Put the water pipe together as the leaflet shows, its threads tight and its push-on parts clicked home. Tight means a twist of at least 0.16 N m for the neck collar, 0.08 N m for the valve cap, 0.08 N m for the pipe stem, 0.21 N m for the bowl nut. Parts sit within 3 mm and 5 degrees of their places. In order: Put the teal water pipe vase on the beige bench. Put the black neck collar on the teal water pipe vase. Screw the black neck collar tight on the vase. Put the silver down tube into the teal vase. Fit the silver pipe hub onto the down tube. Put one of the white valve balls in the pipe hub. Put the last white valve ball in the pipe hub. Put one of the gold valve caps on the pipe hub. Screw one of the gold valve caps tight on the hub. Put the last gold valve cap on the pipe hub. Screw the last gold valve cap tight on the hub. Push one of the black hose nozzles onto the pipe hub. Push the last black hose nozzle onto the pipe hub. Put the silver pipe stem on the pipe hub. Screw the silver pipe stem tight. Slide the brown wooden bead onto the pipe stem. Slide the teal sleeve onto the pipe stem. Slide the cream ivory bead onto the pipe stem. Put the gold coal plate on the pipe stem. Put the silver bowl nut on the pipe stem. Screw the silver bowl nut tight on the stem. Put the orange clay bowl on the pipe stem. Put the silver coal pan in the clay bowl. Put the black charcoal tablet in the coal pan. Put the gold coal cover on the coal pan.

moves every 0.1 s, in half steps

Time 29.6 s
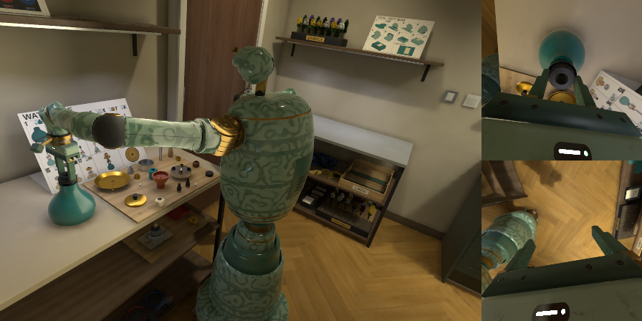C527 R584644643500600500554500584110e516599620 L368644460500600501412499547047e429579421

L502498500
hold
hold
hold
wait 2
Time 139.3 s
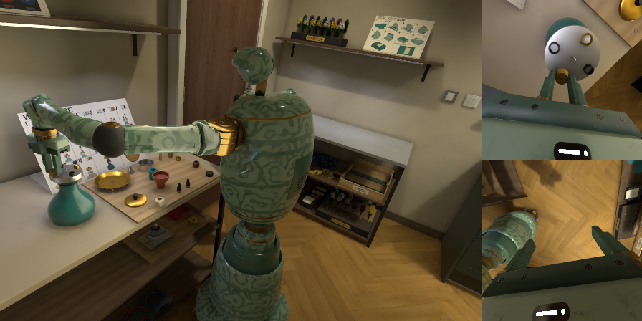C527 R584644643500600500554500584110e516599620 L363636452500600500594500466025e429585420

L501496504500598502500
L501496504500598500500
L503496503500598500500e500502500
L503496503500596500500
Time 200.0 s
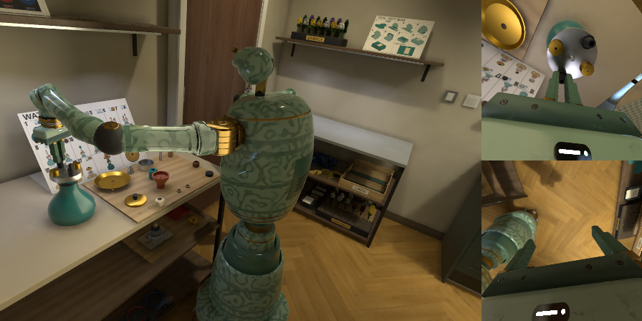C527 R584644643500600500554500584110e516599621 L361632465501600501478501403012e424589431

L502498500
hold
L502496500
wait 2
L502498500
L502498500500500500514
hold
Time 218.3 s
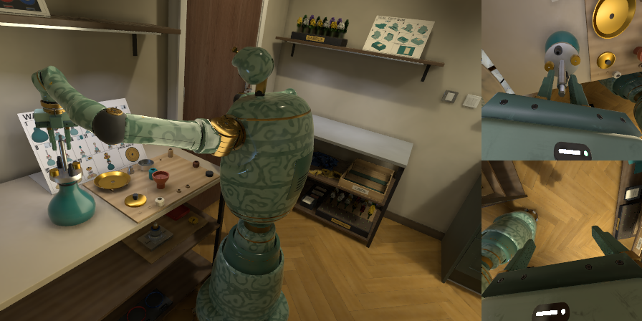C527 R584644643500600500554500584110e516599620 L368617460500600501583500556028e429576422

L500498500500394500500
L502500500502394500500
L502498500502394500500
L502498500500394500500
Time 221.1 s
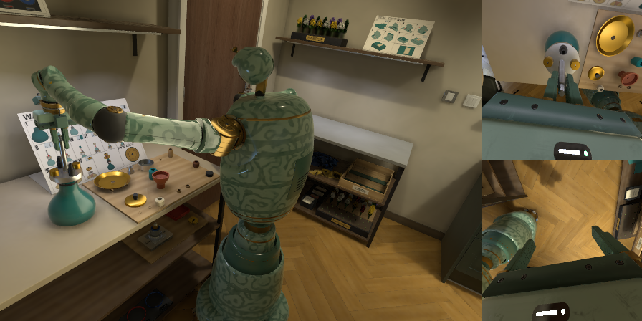C527 R584644643500600500554500584110e516599620 L368617460500600501573499569015e429575422

L500498500500602500500
L500498500500602500500
L500498500500600500500
L500498500500600500500
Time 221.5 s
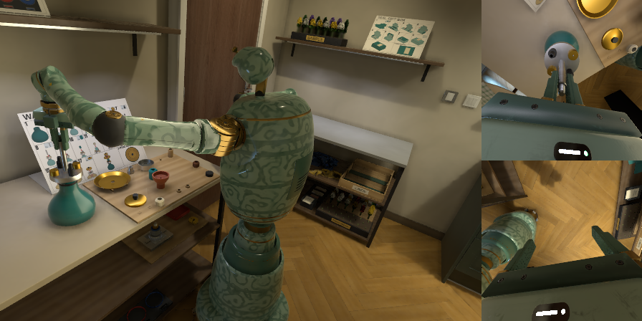C527 R584644643500600500554500584110e516599620 L368617460500600501600500498015e428578422

L500498500500602500500e497506503
L500498500500602500500
L500498500500602502500
L500498500500602502500
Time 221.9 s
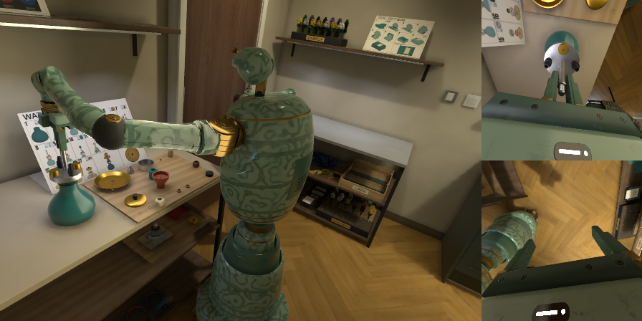C527 R584644643500600500554500584110e516599621 L368617460500600501569501428015e428580422

L500498500500600500500
L500498500500600502500
L500498500500602502500
L498496500500602502500
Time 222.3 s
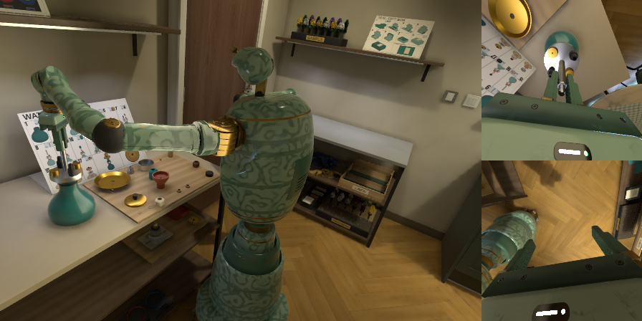C527 R584644643500600500554500584110e516599621 L368617460501600501499501400015e427583423

L498496500500602502500
L500496500500600502500
L500496500499602502500
L498496500499602502500
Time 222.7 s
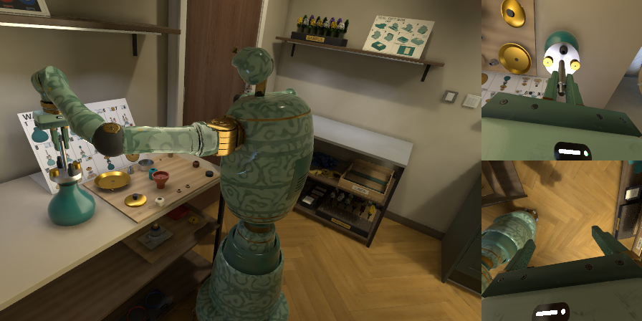C527 R584644643500600500554500584110e516599621 L368618460501600501429501429015e426587424

L498496500500586502500e500508502
L500496500500546502500
hold
hold
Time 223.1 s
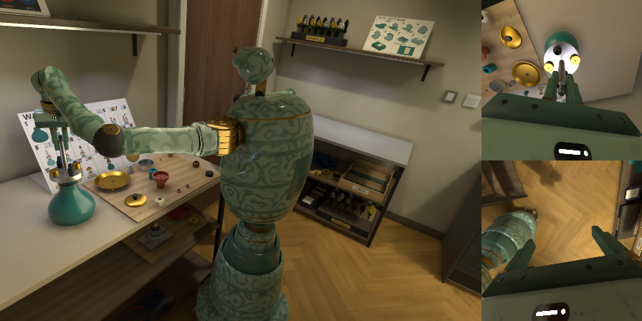C527 R584644643500600500554500584110e516599620 L368618460501600501411501454015e426588424

L498496500500500502513
hold
L500498500500496500500
L502498500500464500500
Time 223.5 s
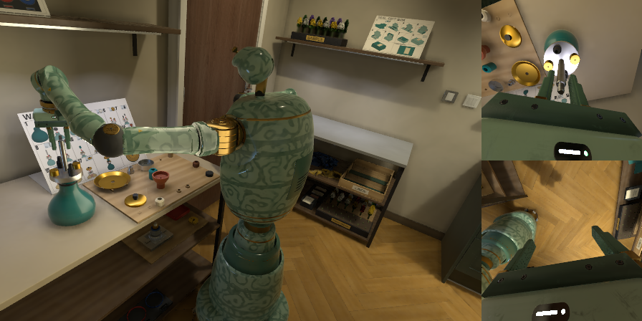C527 R584644643500600500554500584110e516599620 L368617461500600501413501450028e426588425

L502500500500422500500
L502500500500400500500
L502498500500396500500
L502498500500396500500
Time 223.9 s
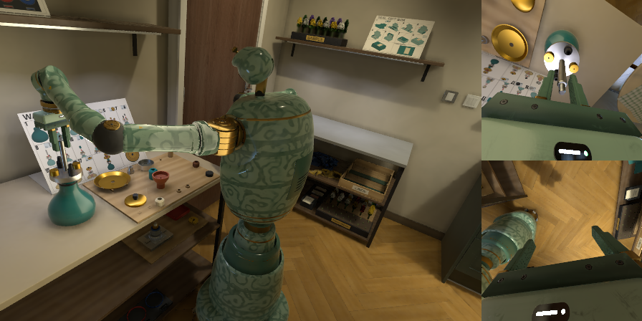C527 R584644643500600500554500584110e516599620 L368617461500600501470501405028e427585424

L502500500500396500500
L500500500500396500500
L500498500500396500500
L502498500500398500500
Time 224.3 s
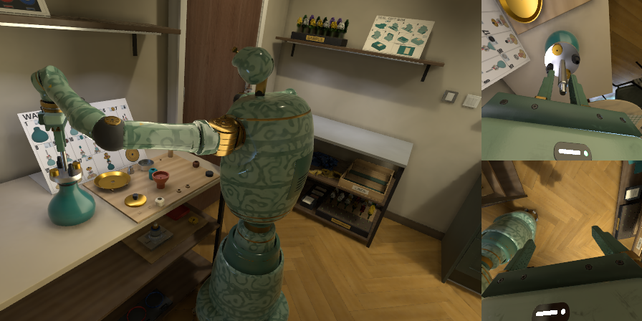C527 R584644643500600500554500584110e516599620 L368617461500600501547501412028e427582423

L501500498500396500500
L501500498500396500500
L502498500500398500500
L502498500500398500500
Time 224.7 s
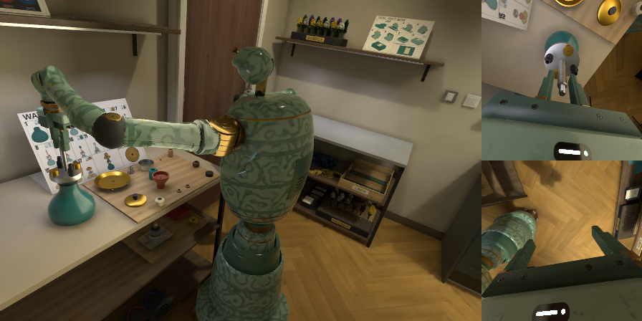C527 R584644643500600500554500584110e516599620 L368617461500600501596500472028e428580422

L500500500500396500500
L500500500500396500500e505482497
L502498500500396500500
L502498500500398500500
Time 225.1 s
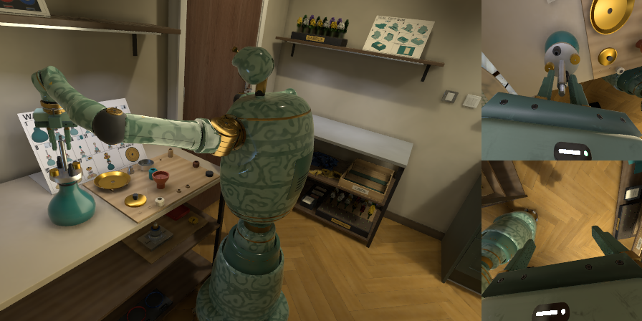C527 R584644643500600500554500584110e516599620 L368617461500600501587500549028e428576422

L502500500500396500500
L500500500500396500500
L500498500500398500500
L502498500500396500500
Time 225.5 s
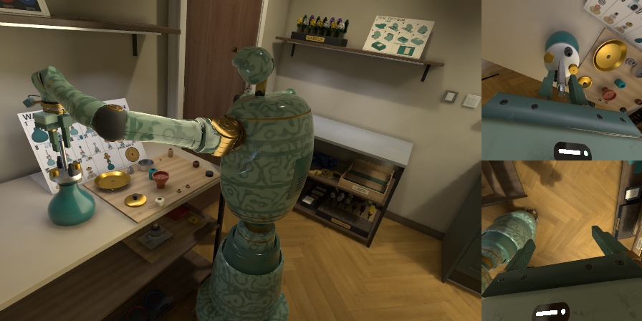C527 R584644643500600500554500584110e516599620 L368617461500600501526499597028e429574422

L502498500500396500500
L500498500500396500500
L500500500500398500500e506482500
L502500500500398502500
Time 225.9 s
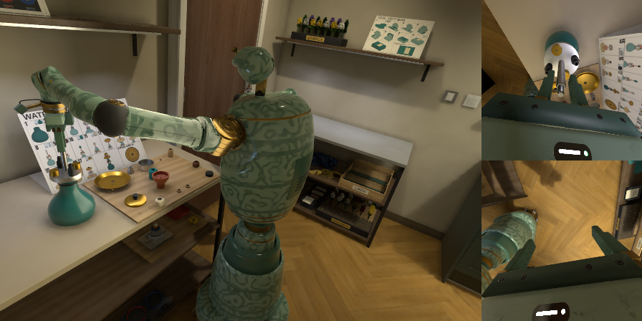C527 R584644643500600500554500584110e516599620 L368617461500600501449500586028e429571422

L501498498500400502500
L501498498500432500500
L500498500500474500500
hold
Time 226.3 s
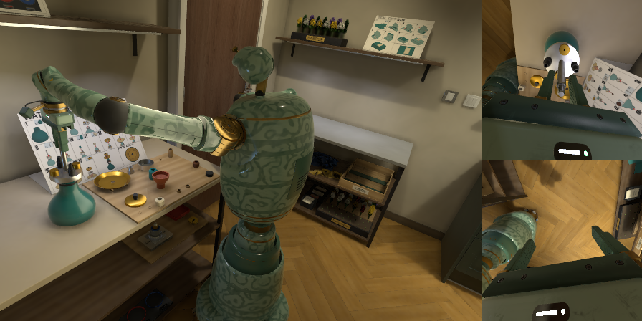C527 R584644643500600500554500584110e516599620 L368617461500600501419499559028e430569422

L502500500500500500472
hold
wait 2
L500500500500502500500
L500500500500514500500
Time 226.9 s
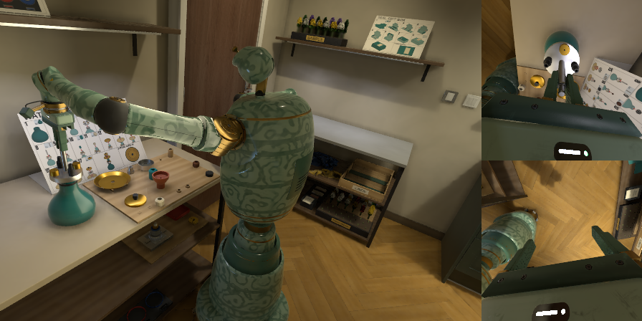C527 R584644643500600500554500584110e516599620 L368617460500600501420499559015e430569422

L500500500500530500500
L500500500502556500500
L500500500500584500500
L500498500500598500500
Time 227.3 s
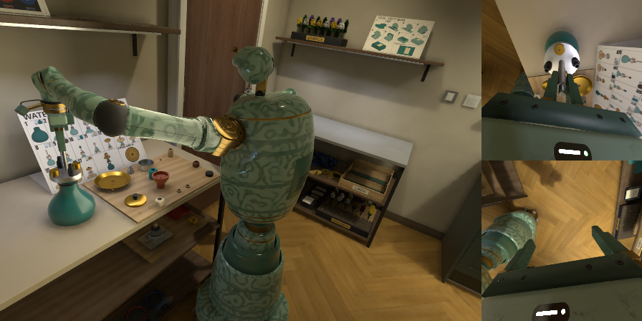C527 R584644643500600500554500584110e516599620 L368617461500600501451499587015e430571422

L500498500500600500500
L500498500500602500500
L500498500500602500500
L500498500500602500500e499508502
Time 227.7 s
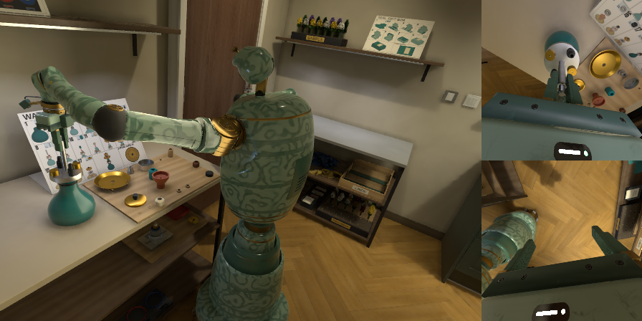C527 R584644643500600500554500584110e516599620 L368617460500600501526499596015e429574422

L500498500500602500500
L500498500500600500500
L500498500500600500500
L500498500500602500500
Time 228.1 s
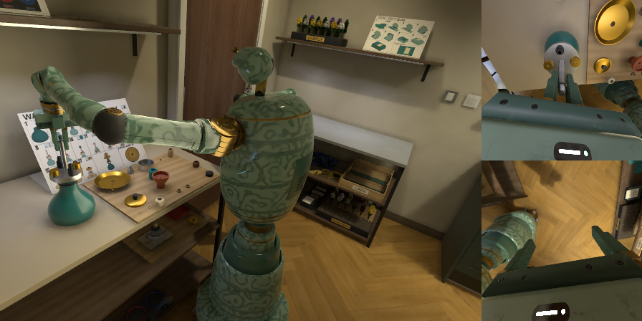C527 R584644643500600500554500584110e516599621 L368617460500600501586499550015e428577422

L500498500500602500500
L500498500500602502500
L500498500500602502500e501504498
L500498500500602500500
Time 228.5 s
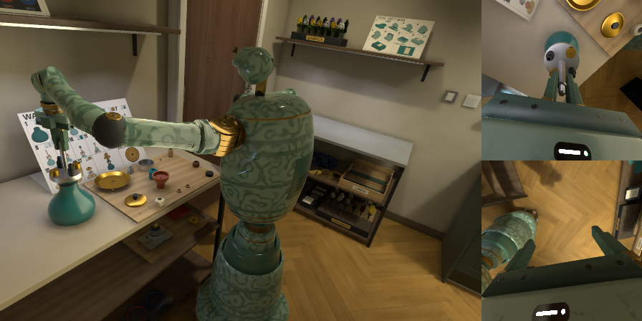C527 R584644643500600500554500584110e516599620 L368618460500600501597500475015e428579422

L500498500499602502500
L500498500500600502500
L500496500500602500500
L500496500499602502500
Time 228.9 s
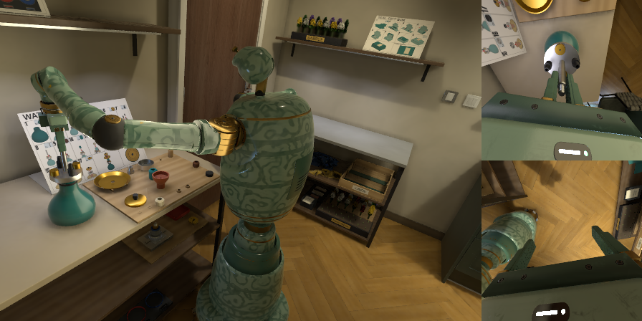C527 R584644643500600500554500584110e516599620 L368618460501600501552500414015e427581423

L500496500500602502500
L500496500500600502500
L500496500500600502500
L500496500500602502500
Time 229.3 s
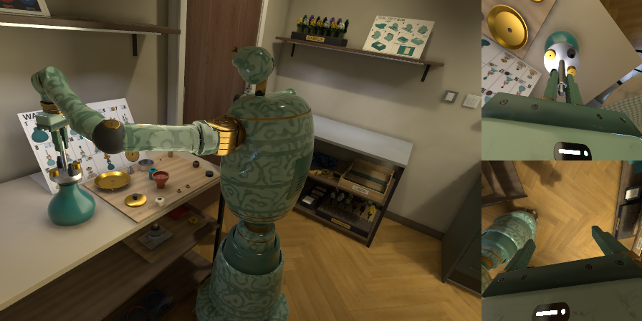C527 R584644643500600500554500584110e516599620 L368618460501600501477501403015e427584423

L500496500500602502500
L500496500499602502500
L498496500499598502500
L498496500500566502500
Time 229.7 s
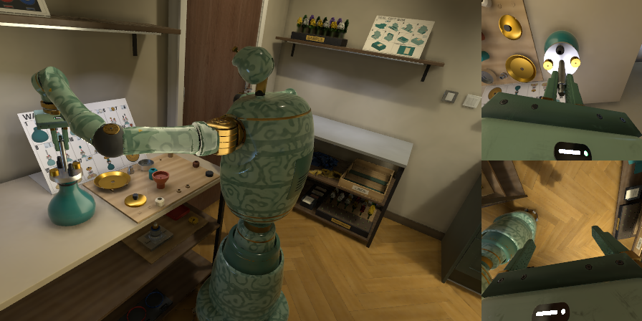C527 R584644643500600500554500584110e516599620 L368618460501600501415501447015e426588424

L500496500500526502500
hold
hold
L500496500500498502513
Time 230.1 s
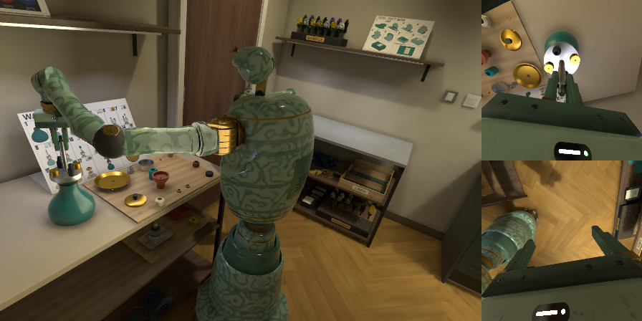C527 R584644643500600500554500584110e516599620 L368618460501600501410501457015e426588425

hold
L500496500
hold
L500500500500482500500
